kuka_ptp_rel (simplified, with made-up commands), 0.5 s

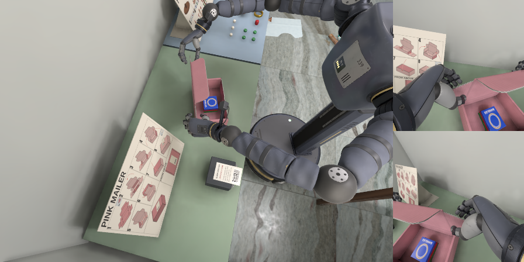R joints 58 46 -55 72 98 -46 20, 680 -216 191, -4 71 -71, 100 4 -1, 31, tips 15 24 124, 21 70 125, 4 70 125, -12 70 122, -28 72 109. L joints 95 37 -117 84 82 -11 76, 669 77 190, 2 -71 -71, -100 -3 0, 31, tips 15 -24 124, 22 -70 125, 4 -70 125, -13 -70 122, -28 -73 109. Torso joints 688. Base. Camera 696 470 973, -3 -38 -92, -100 6 1

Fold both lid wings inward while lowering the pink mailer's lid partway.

R: PTP_REL {A1 -0.10, A2 -0.08, A3 0.02, A4 -0.14, A5 0.03, A6 0.06, A7 -0.16}
R: GRIP(20.2)
R: SET_thumb({thumb_x 0.0, thumb_y 4.9, thumb_z 0.0})
R: SET_index({index_x 1.0, index_y -6.8, index_z 0.1})
R: SET_middle({middle_x 0.0, middle_y -6.7, middle_z 0.1})
R: SET_ring({ring_x 0.5, ring_y -7.1, ring_z 0.1})
R: SET_little({little_x 0.8, little_y -6.8, little_z 0.0})
L: PTP_REL {A1 -0.10, A2 -0.08, A3 -0.08, A4 -0.13, A5 0.05, A6 0.14, A7 -0.06}
L: GRIP(20.3)
L: SET_thumb({thumb_x -0.1, thumb_y -5.2, thumb_z 0.0})
L: SET_index({index_x -0.8, index_y 6.7, index_z 0.1})
L: SET_middle({middle_x 0.0, middle_y 6.1, middle_z 0.1})
L: SET_ring({ring_x 0.0, ring_y 7.9, ring_z 0.1})
L: SET_little({little_x -0.2, little_y 6.8, little_z 0.0})
SET_torso({t1 1.1})
